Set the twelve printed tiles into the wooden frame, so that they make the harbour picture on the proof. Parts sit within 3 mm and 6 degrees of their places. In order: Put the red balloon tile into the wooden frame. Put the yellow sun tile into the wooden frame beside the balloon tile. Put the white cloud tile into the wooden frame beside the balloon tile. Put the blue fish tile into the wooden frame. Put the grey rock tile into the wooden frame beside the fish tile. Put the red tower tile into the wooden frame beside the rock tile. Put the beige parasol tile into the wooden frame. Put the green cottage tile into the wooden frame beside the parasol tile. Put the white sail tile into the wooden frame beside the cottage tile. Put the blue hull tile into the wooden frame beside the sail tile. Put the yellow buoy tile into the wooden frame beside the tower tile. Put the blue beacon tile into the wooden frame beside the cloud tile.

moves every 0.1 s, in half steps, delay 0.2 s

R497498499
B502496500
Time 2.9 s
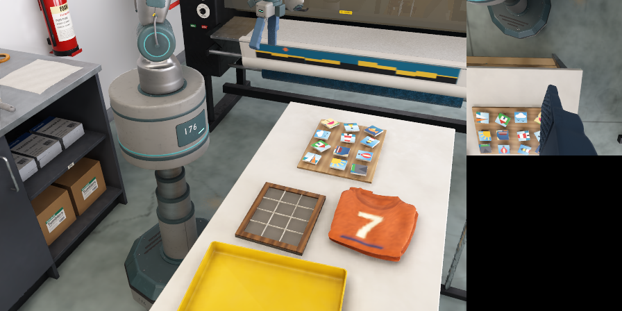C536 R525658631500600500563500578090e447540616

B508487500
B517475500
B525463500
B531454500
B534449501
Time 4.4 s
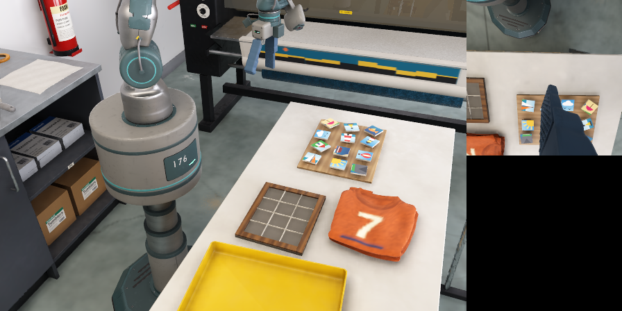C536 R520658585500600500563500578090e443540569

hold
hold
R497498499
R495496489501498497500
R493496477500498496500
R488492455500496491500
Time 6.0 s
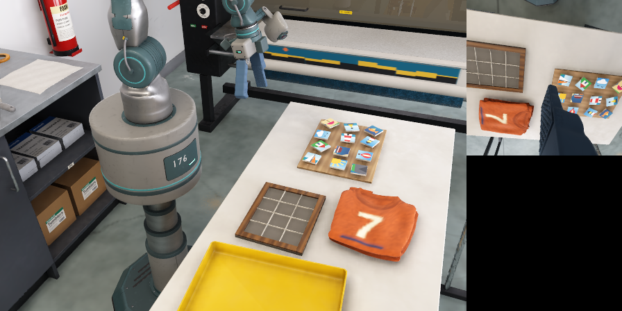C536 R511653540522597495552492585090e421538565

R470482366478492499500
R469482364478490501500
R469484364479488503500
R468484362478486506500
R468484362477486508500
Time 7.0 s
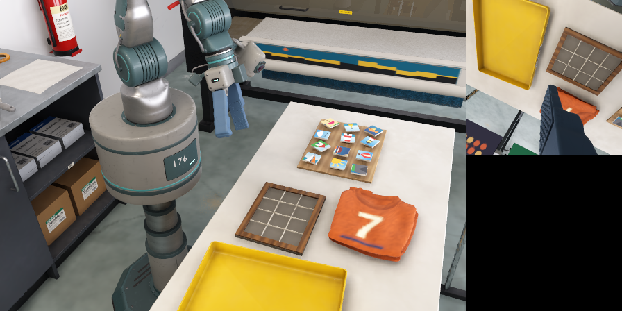C536 R497646475524593473532519593090e430539555

R469484364482474517500
R470482366484472517500
R470482366484472517500
R470482366484472518500
R470484366484470518500
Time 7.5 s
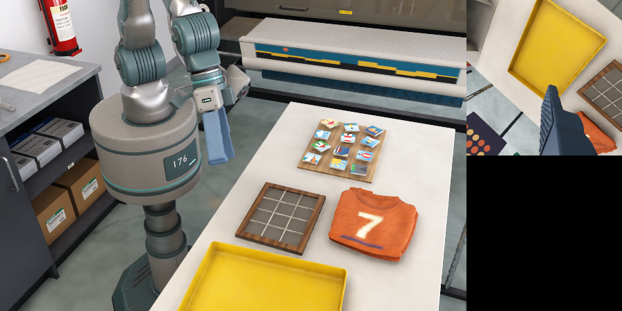C536 R489643441520592465508534594090e437543537

R471484368484468518500
R470484370485468520500
R471482372485468520500
R473482373487468519500
R475484377487468519500
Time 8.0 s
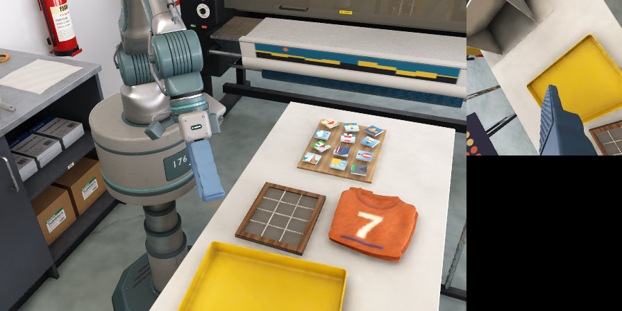C536 R480639404516590459475543586090e440552516

R475486381487470519500
R478486391486470518500
R477486400488472517500
R481486414490476516500
R485488425491480513500
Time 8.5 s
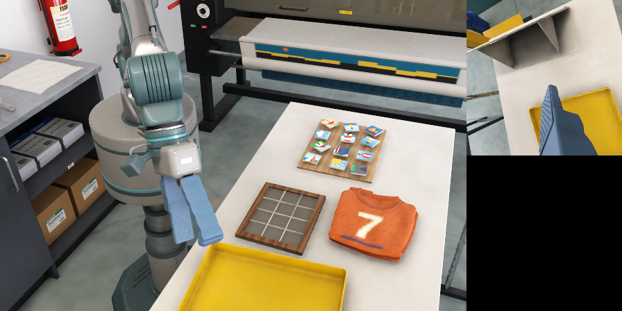C536 R474636376513589456448544573090e442568494

R490492445492486511500
R494494463494490507500
R497494479495494504500
R498494490496496502500
R497496499
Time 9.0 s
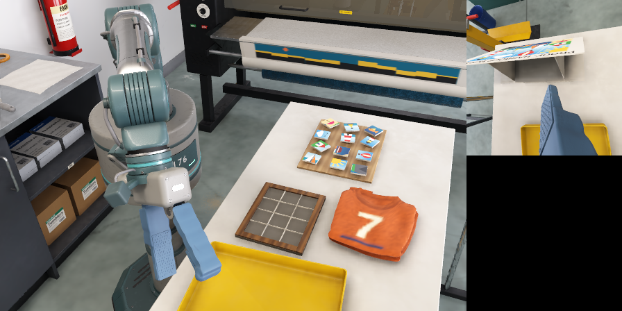C536 R469634356511587452431541559090e442587479

hold
hold
hold
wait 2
R500496509
R498494510
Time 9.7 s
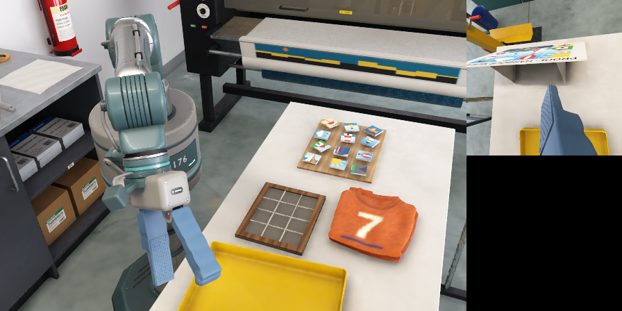C536 R469633353511587451429541557090e442590478

hold
hold
hold
R502496510
R506492517499502498495
R514490531500506496500
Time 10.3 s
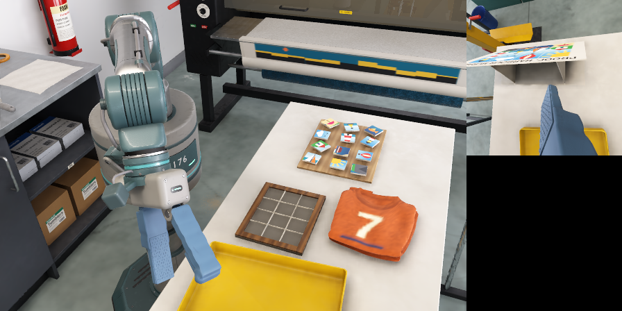C536 R469633354511587451429541557090e442589478

R523492544501508493493
R537496564502510490500
R548496583505514487500
R558498601506518484500
R565500611508520483495
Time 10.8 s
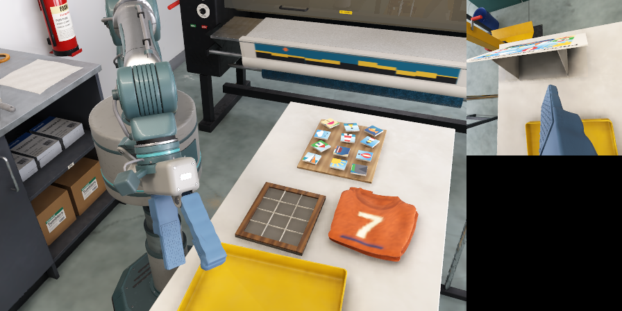C536 R472632360512586451433543560083e443578486

R569504618509520482500
R573504623511520481500
R574504624511518481500
R575504626511518481495
R575506626513518481500
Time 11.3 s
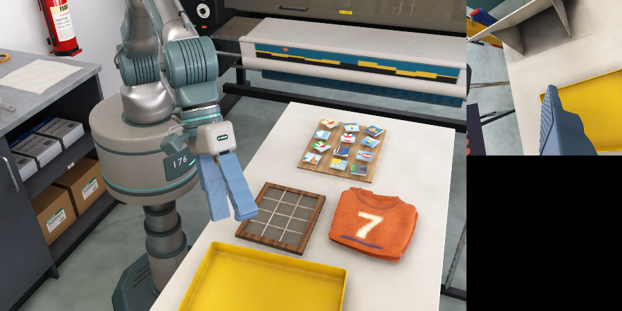C536 R490633388517587453453549573078e446559506

R575506626513518481500
R575506626514516482500
R575506626515514484496
R575508626516514483500
R577508625516514483497
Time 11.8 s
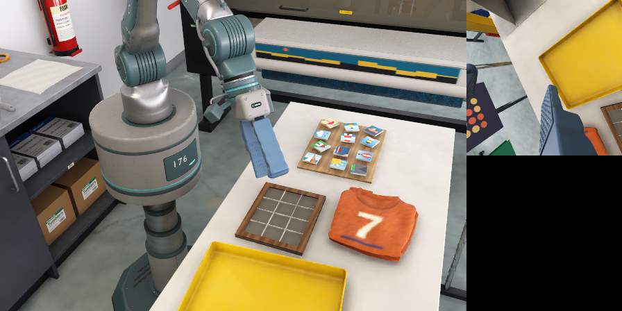C536 R510635419524587458473548584073e448549524

R578508627517514485500
R578506627516512486500
R577508625516512486500
R575508626517512485496
R575508626518510487500
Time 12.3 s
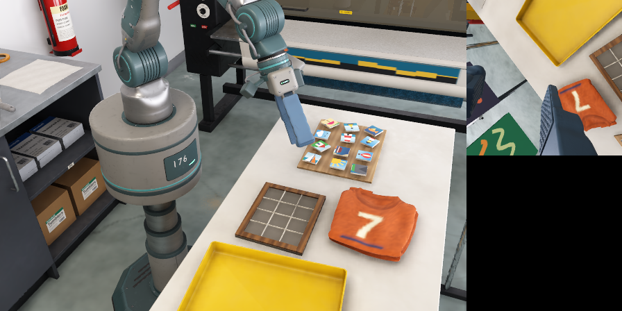C536 R529638450531589466491539592066e449545537

R577508625519510489497
R577508625517510490500
R577508625517510490500
R575506626517510490500
R574508624520510491496
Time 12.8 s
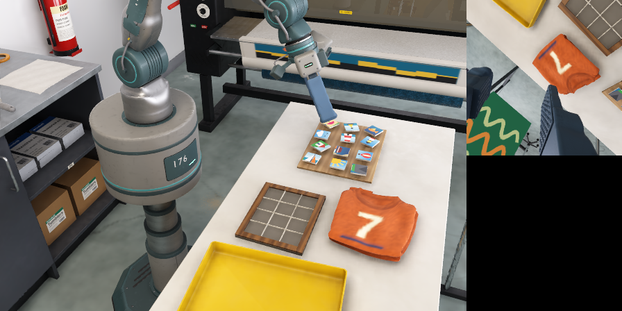C536 R549641481537589474504526596059e452544546

R576508623520512491500
R576508623519512493500
R577508625518512496500
R577508625518512496500
R574510624518514496500
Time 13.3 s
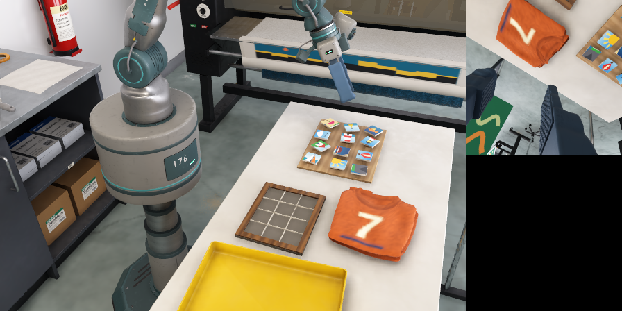C536 R568644512541590483516511598055e460546552

R573510623518516496500
R572508621519516498500
R569508613518516500500
R558506599514514502500
R546504578510510502500
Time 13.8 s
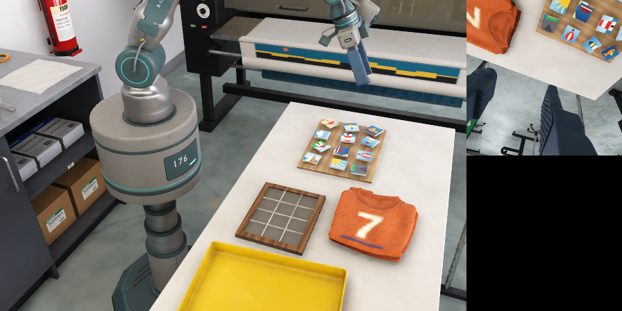C536 R587647543541591491530496595055e473551559

R529500553506506499500
R517500532505504497500
R507498514504502498500
hold
hold
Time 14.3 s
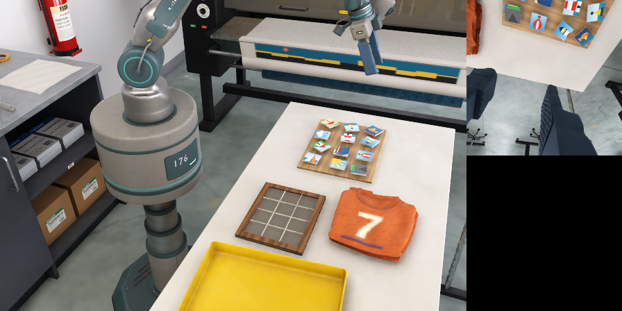C536 R598648561539592495538489592055e483557565

hold
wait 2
R496496497
R495496494
hold
hold
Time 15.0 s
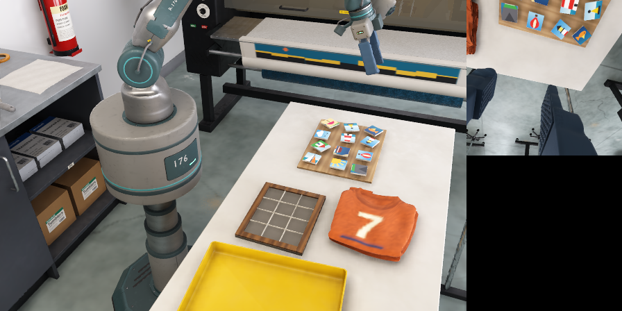C536 R599648562539592495538489592055e483558565

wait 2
R496500500
R495508498e504514500
R496518500e504526500
R497528499e504536500
R497534499e504542500
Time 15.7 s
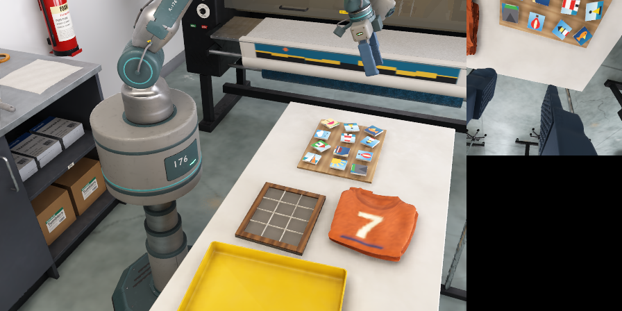C536 R598650561539592495538489592055e483558565

R497542499e506548499
R496550500e506552499
R496552500e507552501
R496550500e506552499
R497544499e506550499
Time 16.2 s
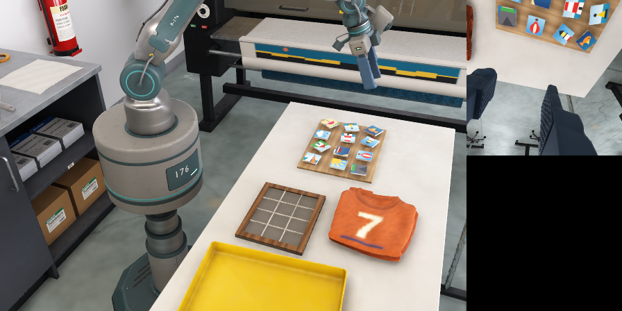C536 R598661561539592495539488592055e483568565

R497542499e506548499
R497538499e504546500
R496540500e504548500
R496542500e504550500
R496542500e504550500
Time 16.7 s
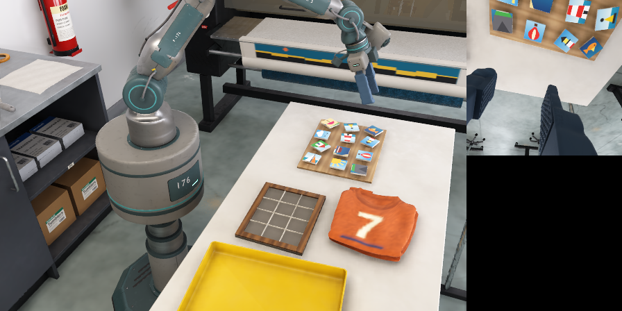C536 R598673561539592495538488592055e484580565

R497542499e504550500
R497544499e506550499
R497544499e506550499
R498542501e504548500
R496540500e504548500
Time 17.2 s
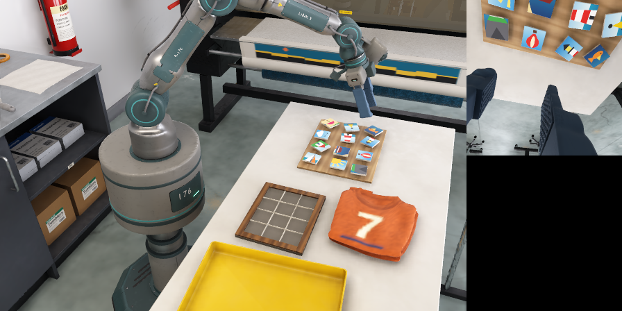C536 R598685561539592495538489592055e483591565

R496540500e504548500
R496542500e504548500
R498542501e504548500
R498540501e504548500
R497540499e504548500
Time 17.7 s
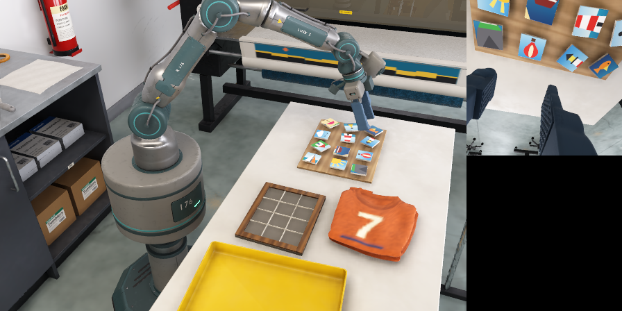C536 R598695561539592495538488592055e483603565

R497540499e504548500
R497542499e504548500
R497540499e504548500
R496540500e504548500
R497536499e503548501
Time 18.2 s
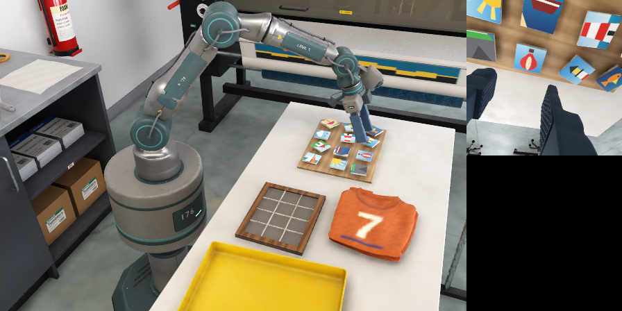C536 R598707561539592495538488592055e483614565

R497530499e502546499
R497520499e502534499
R498510501e503520501
R498500501
hold
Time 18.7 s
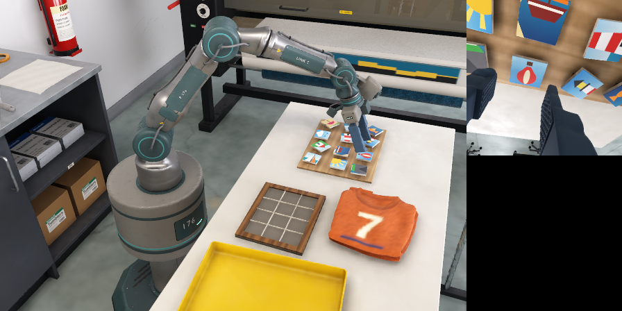C536 R598715561539592495538489592055e483624565

hold
R503514496
R510528493500502500500
R512532492
R507522497
R504518498
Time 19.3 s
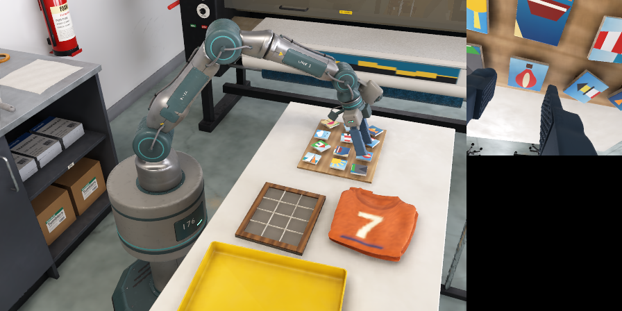C536 R600719560538592495539489591055e485626565

R502522499
R503520496
R500510496500500500488
R498500496
hold
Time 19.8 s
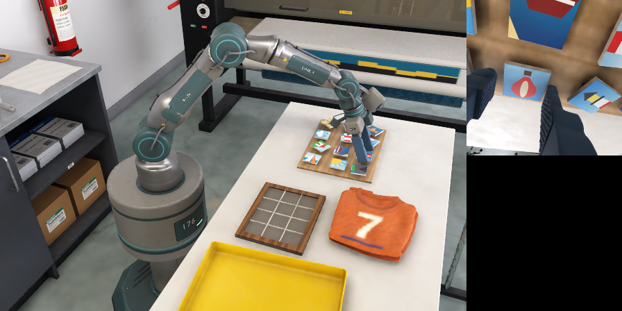C536 R602725560538592495539489591055e488629564

R497498499
R497496499
R495488498
R494476496
R482458486499498498500
R469446472
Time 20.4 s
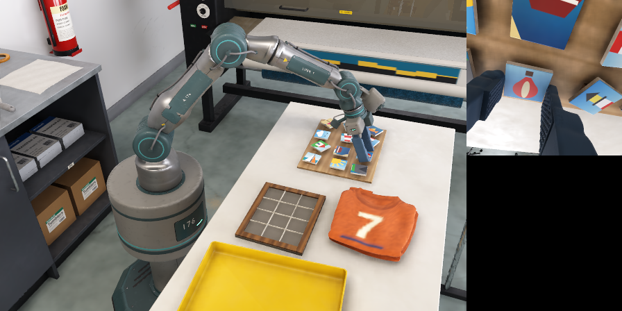C536 R601725559538592495539489591047e488629564

R448442451501498497500
R429446434501498497500
R415454418499498498500
R410462412497498499500
R408474408496498502500
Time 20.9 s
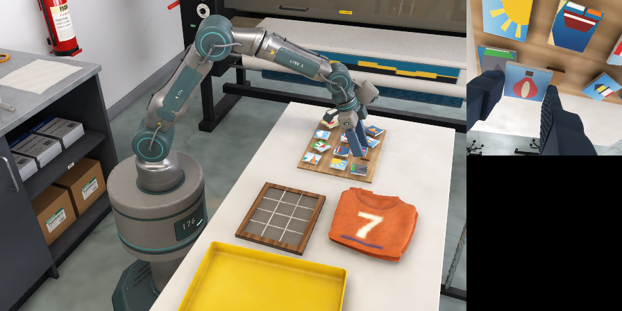C536 R592713550541591496538488592047e477621560

R407482407495500503500
R406490407495502504500
R406494407
R405500406498502505500
R407506405498504505500
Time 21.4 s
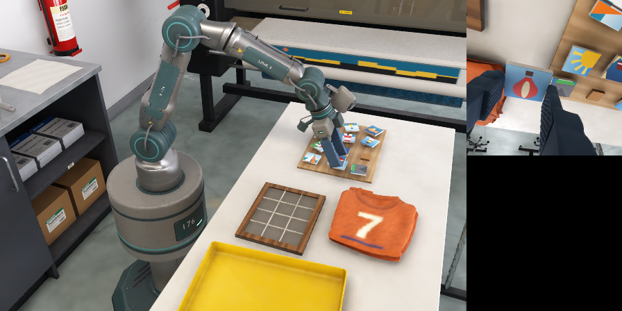C536 R569707528541591494537490593047e458612555

R411516409500504504500
R418522415502504504500
R435530427503504501500
R454534444503502501500
R475534465503502501500
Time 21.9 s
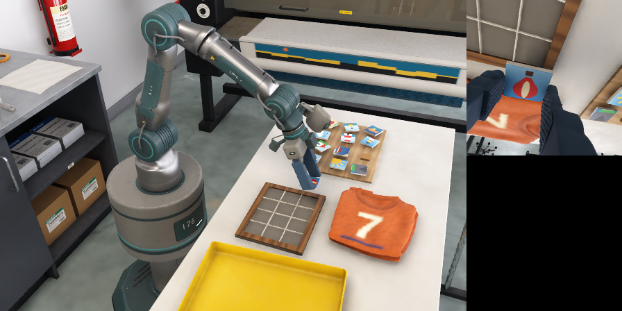C536 R547710505539592493539490592047e447609551

R491524485
R496512497
R498504501
hold
hold
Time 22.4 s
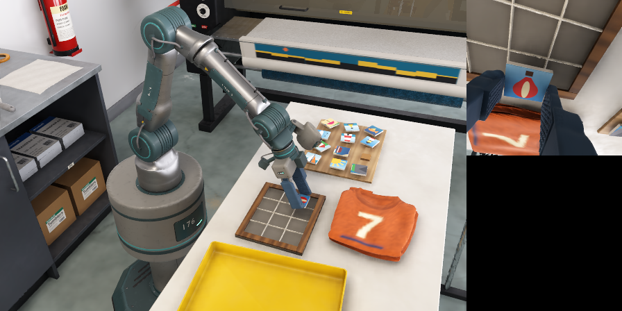C536 R541717497538592495540488591047e448610547

hold
hold
R501498502
hold
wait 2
R497504495
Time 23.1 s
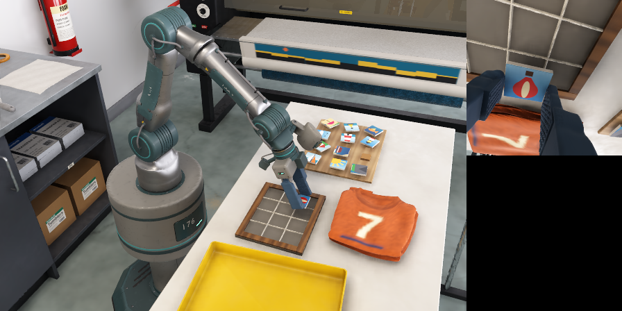C536 R541717497538592495540489591047e448610547

R499512487
R501518488
R505518496
R505522502
R507528501
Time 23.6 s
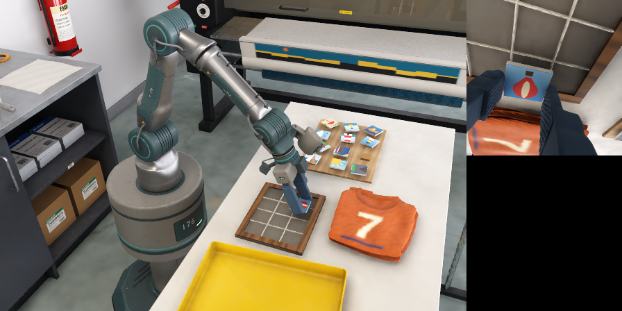C536 R542720495538592495540488591047e450611546

R506524499
R502514499
R500504500
R498500501500500500510
R500500500500500500508
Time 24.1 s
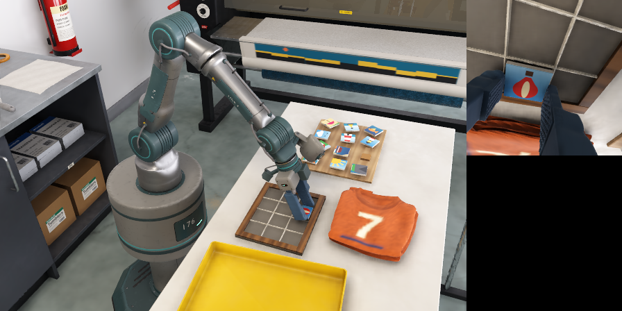C536 R543726495538592495540489591047e454613543

hold
hold
hold
hold
hold
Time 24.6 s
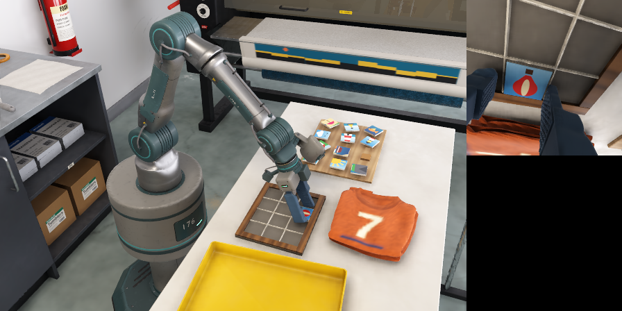C536 R543726495538592495540489591055e454613543

hold
R500488504
R502478510
R512466525498500501500
R523462544496498502500
R538462571496498500500
R551466589
R558474601497498499500
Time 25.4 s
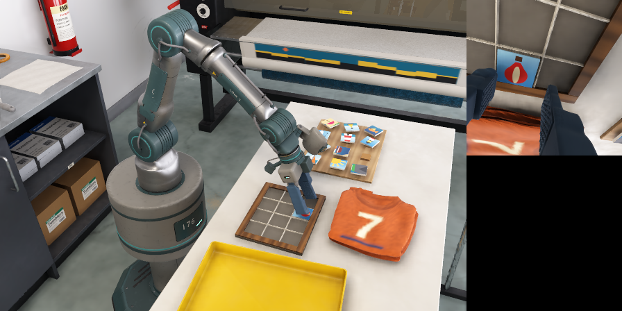C536 R546721499538592494540490591055e452612546

R561480606499498498500
R563486610503498496500
R563490610
R561498606504498500500
R558502601504498500500
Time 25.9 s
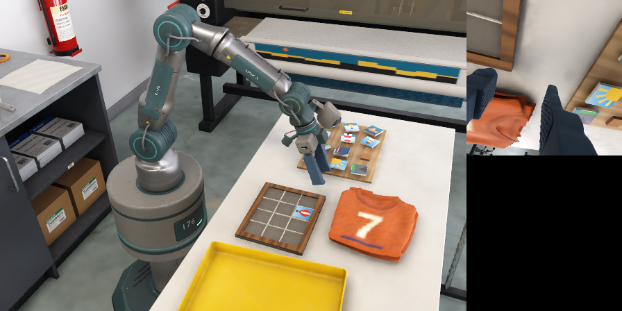C536 R559715521538592492539492592055e455611554

R551508584504500500500
R540510567
R525510544
R514510524
hold
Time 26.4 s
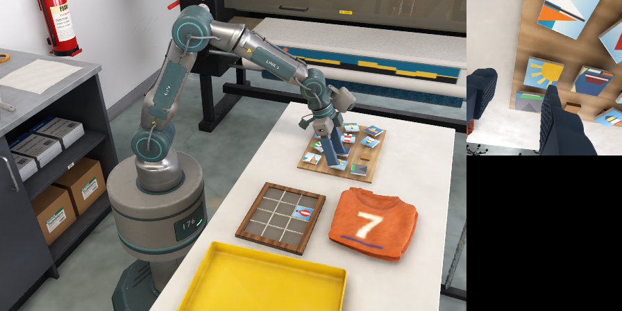C536 R574716545538592494539490591055e465615560

R501500502
hold
hold
R500510500
R500524500
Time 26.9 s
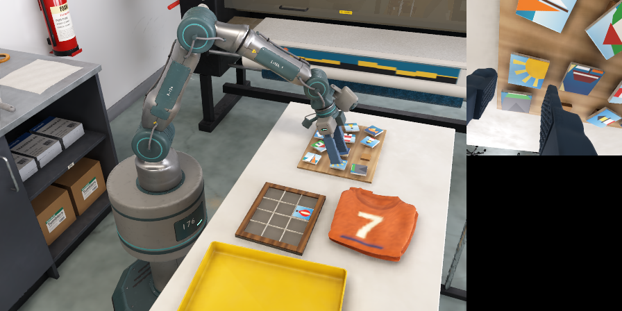C536 R577718550538592495539489591055e468616561

R502530499
R504526498
R503516496
R498510496500500500488
R496502497
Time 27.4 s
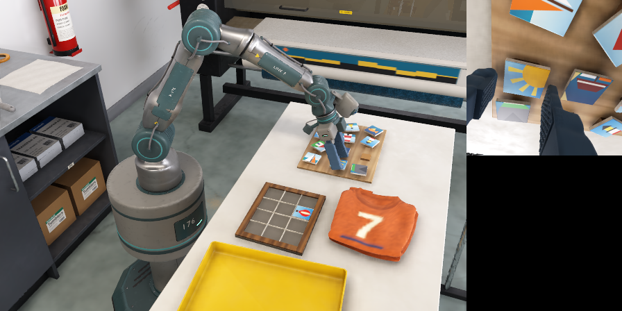C536 R579724550538592495539489592055e471617561

hold
hold
R497496499
R496488495500502500500
R493478490500508500500
R484468476503520501500
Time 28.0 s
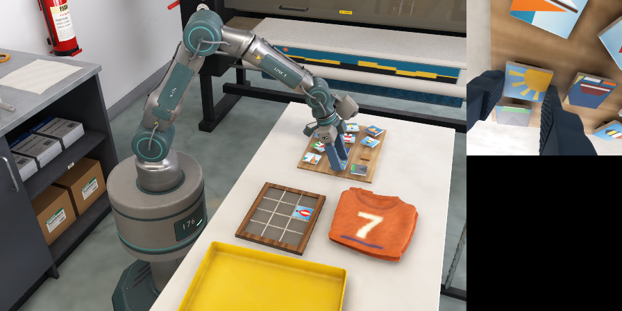C536 R578725549538592495539489592046e471618560

R475468461504534503500
R466470441505550502500
R458476429507562501500
R453484423507570501500
R451488419507572501500
